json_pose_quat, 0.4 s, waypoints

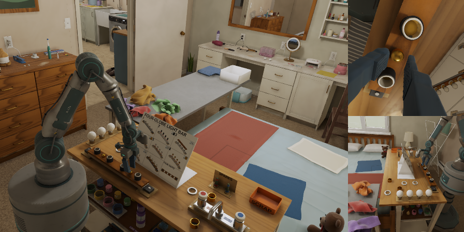R 385 -169 890, 10 1 -99, 98 17 10, 30. Base. Camera -485 -1060 1863, 72 52 -46, 62 -78 7
{"arm": {"position": [0.385, -0.169, 0.890], "rotation": [0.036, 0.642, 0.765, 0.037], "gripper": 0.030}, "base": [0.000, 0.000, 0.000]}

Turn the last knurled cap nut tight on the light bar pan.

{"arm": {"position": [0.378, -0.159, 0.892], "rotation": [0.013, 0.228, 0.972, 0.050]}}
